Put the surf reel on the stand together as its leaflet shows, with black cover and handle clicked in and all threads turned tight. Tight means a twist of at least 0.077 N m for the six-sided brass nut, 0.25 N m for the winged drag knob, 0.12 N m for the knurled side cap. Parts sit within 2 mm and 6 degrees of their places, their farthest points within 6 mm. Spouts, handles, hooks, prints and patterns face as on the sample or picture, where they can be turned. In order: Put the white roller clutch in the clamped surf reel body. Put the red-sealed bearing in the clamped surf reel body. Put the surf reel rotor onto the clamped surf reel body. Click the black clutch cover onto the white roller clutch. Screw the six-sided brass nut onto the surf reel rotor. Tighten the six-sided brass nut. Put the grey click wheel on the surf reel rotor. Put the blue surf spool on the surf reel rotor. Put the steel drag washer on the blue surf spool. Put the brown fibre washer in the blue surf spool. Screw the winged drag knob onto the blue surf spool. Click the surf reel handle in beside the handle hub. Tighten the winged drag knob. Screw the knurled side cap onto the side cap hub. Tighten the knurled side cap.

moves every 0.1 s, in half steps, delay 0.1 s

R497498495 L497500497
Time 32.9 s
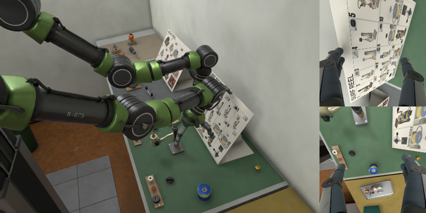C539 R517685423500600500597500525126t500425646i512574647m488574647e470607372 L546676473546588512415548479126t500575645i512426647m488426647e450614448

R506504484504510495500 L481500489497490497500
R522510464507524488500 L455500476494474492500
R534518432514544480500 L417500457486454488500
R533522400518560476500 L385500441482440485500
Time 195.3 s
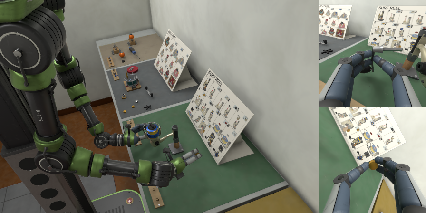C539 R514703417571517569540411480012t500484645i512513646m488514646e403641376 L465717473581505558558509419000t500509645i512491647m488492647e379642493

R426520531489430442500
R427520533490432441500
R428522531492432439500
R431522531493434438500
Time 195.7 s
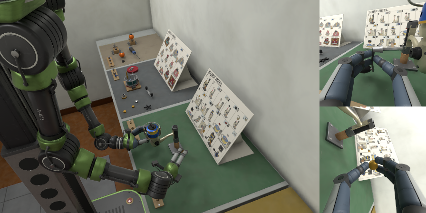C539 R501706423541502591513401497012t500484645i512513646m488514646e407642377 L465718472584502555554514417000t500509645i512491647m488492647e379642493

R433520530496434438500
R436520530497434436500
R437520528499434438500
R441518527500436436500
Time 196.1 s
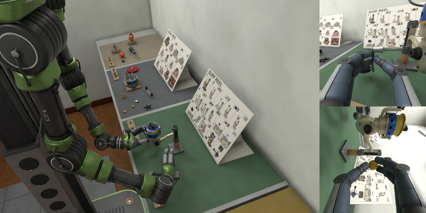C539 R489710428504496600477403497012t500484645i512513646m488514646e415643376 L465718472584502555554514417000t500509645i512491647m488492647e379642493

R448514522502444443500
R458512518503456453500
R472508512501472470500
hold
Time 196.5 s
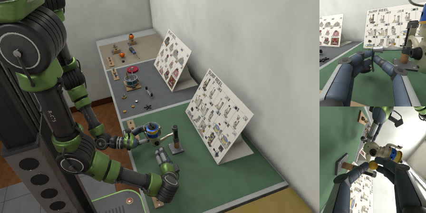C539 R481712432474498597453413486012t500484645i512513646m488514646e419643376 L465718472584502555554514417000t500509645i512491647m488492647e379642493

hold
hold
R499500499
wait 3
R500502500
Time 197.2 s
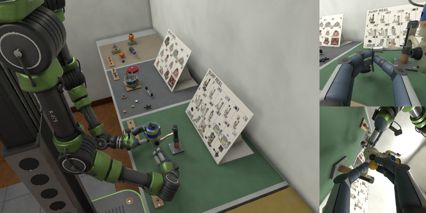C539 R479713433469500595448416483012t500484645i512513646m488514646e420643376 L465718472584502555554514417000t500509645i512491647m488492647e379642493

L494498497
hold
hold
L497500497
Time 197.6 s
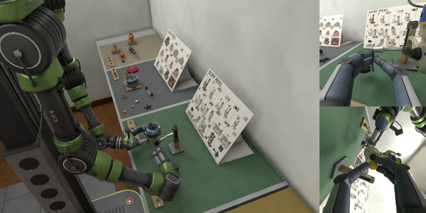C539 R480713433469500595448416483012t500484645i512513646m488514646e420643376 L465717472584502555554514417000t500509645i512491647m488492647e379642493

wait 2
L497502494507504501500
L497502489514506503500
L496504487514506503500
L497502489510504501500
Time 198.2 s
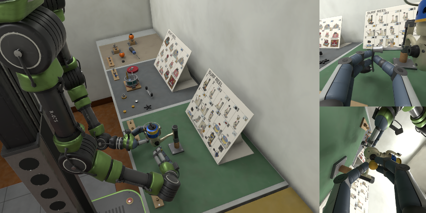C539 R480713433469500595448416483012t500484645i512513646m488514646e420643376 L465718471585500553552519417000t500509645i512491647m488492647e380642493

L498502490
L498500490
L500500489
Rt500509497i500495498m500494498 L500500489
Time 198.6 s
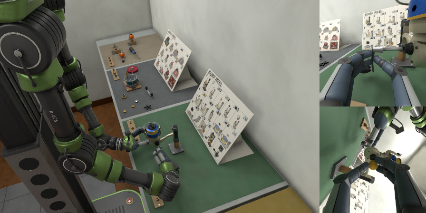C539 R480713433469500595448416483012t500484645i512513646m488514646e420643376 L465718469585499552551521417000t500509645i512491647m488492647e381642492

L501500487
L500500486
L501500484
L501500487
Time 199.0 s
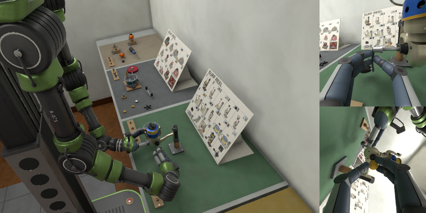C539 R480713433469500595448416483012t500484645i512513646m488514646e420643376 L466718467585500552551521417000t500509645i512491647m488492647e382642491

L501500490m500508496
hold
hold
hold
